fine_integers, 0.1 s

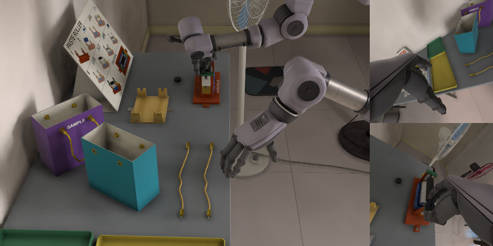R 357 -404 130, 0 0 -100, -58 -81 0, 34, tips 15 22 124, 23 71 125, 5 71 125, -11 40 66, -27 38 59. L 400 320 287, 0 0 -100, -100 0 0, 96, tips 15 12 123, 26 -105 124, 5 -106 125, -16 -106 122, -40 -102 103. Base. Camera 697 1204 1041, -14 -81 -57, -98 19 -3
35716,-40380,12976,-29884,9596,-8,3401,1463,2226,12409,2268,7136,12506,500,7118,12537,-1130,4001,6579,-2710,3783,5912,40007,32044,28672,22235,-22174,6,9600,1503,1199,12308,2592,-10543,12443,500,-10620,12530,-1612,-10634,12168,-3972,-10203,10318,0,0,0

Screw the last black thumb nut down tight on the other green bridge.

35819,-40679,14976,-29926,9466,-7,4109,1464,1886,12409,2265,7502,12501,500,7476,12534,-1139,3979,6580,-2721,3804,5866,40004,32045,28683,22235,-22174,6,9600,1500,1195,12310,2592,-10540,12445,500,-10616,12531,-1612,-10633,12168,-3972,-10201,10319,3,7,0
